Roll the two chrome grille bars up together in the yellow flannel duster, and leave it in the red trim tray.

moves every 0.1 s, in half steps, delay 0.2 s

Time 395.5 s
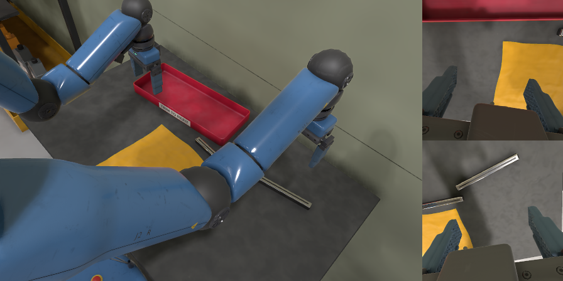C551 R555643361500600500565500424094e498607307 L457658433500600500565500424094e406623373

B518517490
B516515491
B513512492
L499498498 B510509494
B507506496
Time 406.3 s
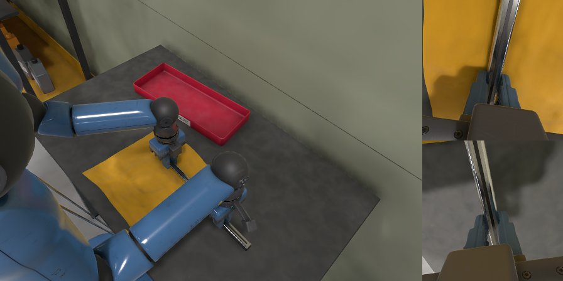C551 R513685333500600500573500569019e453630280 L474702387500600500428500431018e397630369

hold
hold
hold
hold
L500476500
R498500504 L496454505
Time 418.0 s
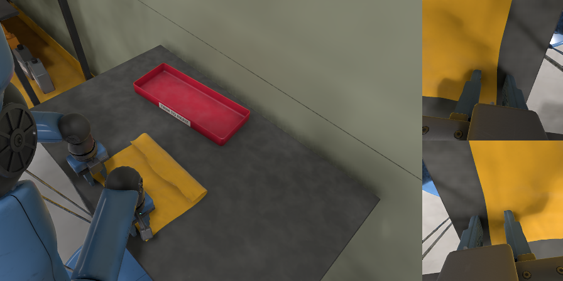C551 R458704335500600500573500568032e454627257 L421704372500600500428500431032e346619359

hold
R500504497
R500504497500500500500
hold
hold
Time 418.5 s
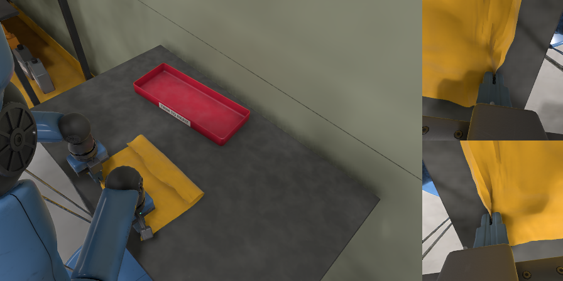C551 R458704335500600500573500568002e454627257 L421704373500600500428500431002e346619359

R505480504500500500500 L504480505502500499500
R512454509502500499500 L510452510
R518430517502500496500 L519428518503500498500
R524416524504500495500 L527414525505500496500
R533414533505500494500 L534412532506500495500
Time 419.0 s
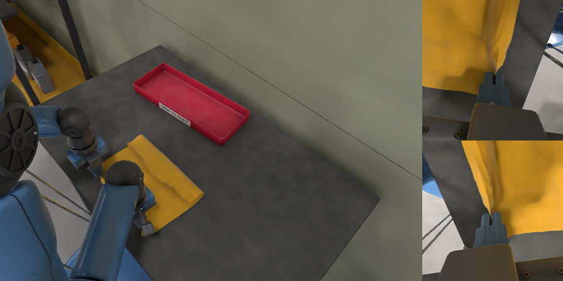C551 R459697336501600501573499568002e453627257 L422697374501600501428501431002e346619358

R541420539505500494500 L541418539508500494500
R548430546505500494500 L549428548507500492500
R556440553507500492500 L558438556507500492500
R564452560507500492500 L565452561506500495500
R567466564505500494500 L570466565505500496500
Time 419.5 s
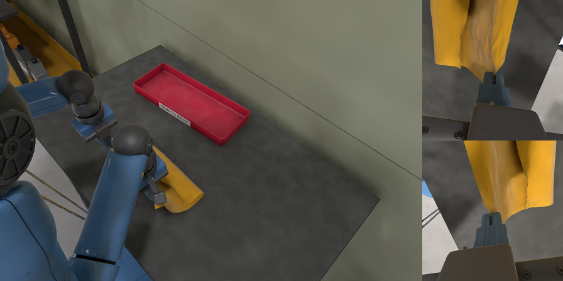C551 R470675347506600507573491568002e452628264 L434675385508600506428510431002e352621355

R571482566 L573482568503500498500
R571498566500500500500 L573496568
R568514566494500505500 L570516567495500506500
R566530563490500510500 L568532566489500511500
R562546558487500515500 L564548560487500515500
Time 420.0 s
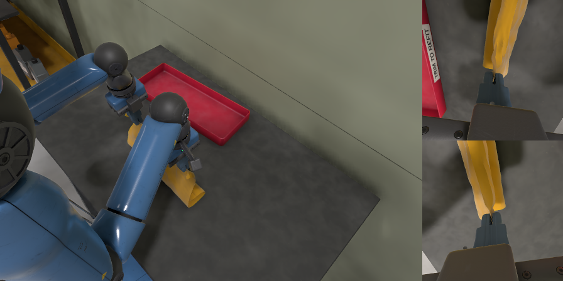C551 R489670365508599508572488568002e456630284 L453669403509599508428512432002e376629360

R555560551485500517500 L556560553487500515500
R542568541484500515500 L545570541485500517500
R530572530484500515500 L530574530485500517500
R519572518485500517500 L518572517485500517500
R509566508487502515500 L510568510484500515500
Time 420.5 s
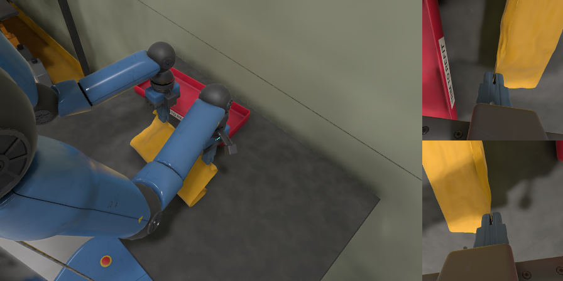C551 R504685379494600494572509568002e469625309 L468685418493600494428491432002e403629376

R504556502487500513500 L504558505487500513500
R501544502490500510514 L501544502490500510514
R500524500495500506500 L500524500
hold
hold
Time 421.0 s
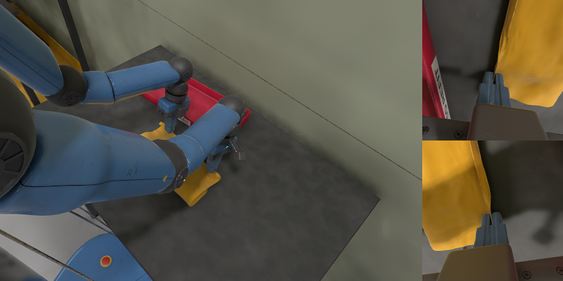C551 R506701381481597482571526566002e480614326 L471701420481597482430474434002e417624386

hold
hold
hold
hold
hold
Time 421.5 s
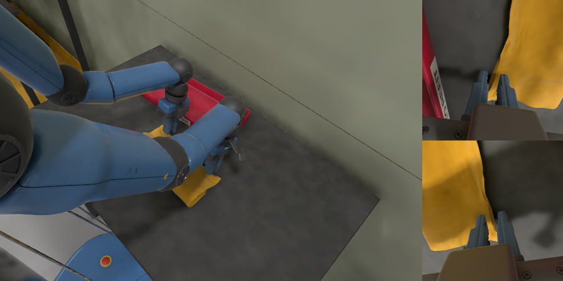C551 R506701381481596482570526566016e481613327 L470701420481597482430474434016e418623387

R501476502 L503474500
R507452500500500500540 L506450495500500500540
R519444475503502498540 L505450464506500495540
R526446445507502492540 L501462429511500489540
R527456421510500490540 L497478404512500486540
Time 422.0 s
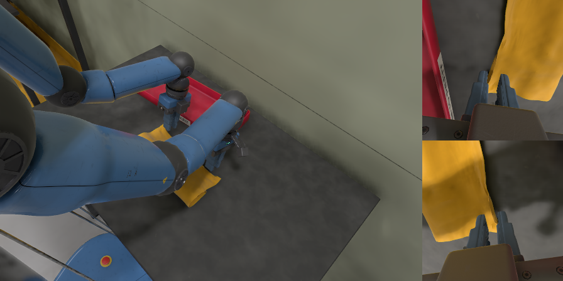C551 R508694381481597483570526566016e480615326 L472694419482597483430475433016e417624386

R528468408511500489539 L495490395513500485540
R530474404510500487500 L493496396515500486540
R532476407510500487500 L494496404512500486540
R530476411509500488500 L495498425509500488536
R528478418509498488500 L498500451505500494500
